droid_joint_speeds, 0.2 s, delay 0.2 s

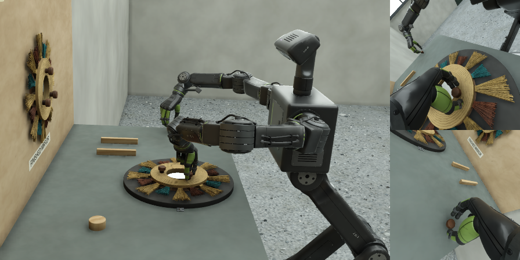R joints 89 75 -98 48 132 -74 -80, 458 -586 883, 0 0 -100, 70 71 0, 34, tips 14 22 124, 24 71 125, 7 71 125, -10 41 66, -21 39 59. L joints 102 37 -109 103 128 -53 -57, 401 54 903, -1 1 -100, 30 96 1, 34, tips 15 -22 124, 24 -71 125, 7 -71 125, -10 -40 64, -22 -39 59. Torso joints 358. Base. Camera 508 1628 1580, -7 -95 -31, -100 6 6

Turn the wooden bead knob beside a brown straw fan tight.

[-0.01, 0.00, 0.00, 0.00, 0.00, 0.01, 0.00, 0.65, 0.000, 0.000, 0.000, 0.000, 0.000, 0.000, 0.000, 0.000, 0.000, 0.000, 0.000, 0.000, 0.000, 0.000, 0.000, 0.43, -0.06, -0.52, 0.33, -0.62, 0.62, 1.30, 0.64, 0.000, 0.000, 0.000, 0.000, 0.000, 0.000, 0.000, 0.000, 0.000, 0.000, 0.000, 0.000, 0.000, 0.000, 0.000, 0.003, 0.000, 0.000, 0.00]
